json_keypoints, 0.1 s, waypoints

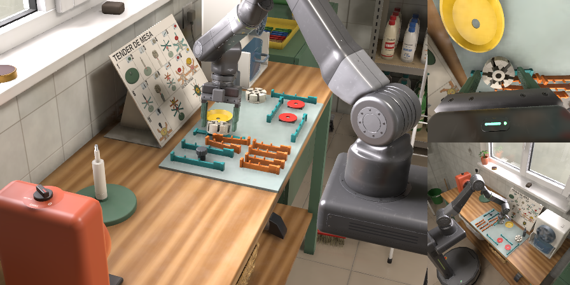R 541 -229 40, -1 25 -97, -100 -7 0, 83. Base. Camera 2 1255 859, 31 -82 -49, -94 -35 1
{"arm": {"points": [543.1, -258.7, 156.1, 592.6, -224.9, 40.1, 490.1, -232.5, 39.6]}, "base": [0.0, 0.0, 0.000]}

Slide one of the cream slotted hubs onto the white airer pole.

{"arm": {"points": [542.5, -258.2, 152.8, 572.3, -226.0, 36.8, 509.6, -230.6, 36.4]}, "base": [-0.6, -0.7, 0.000]}
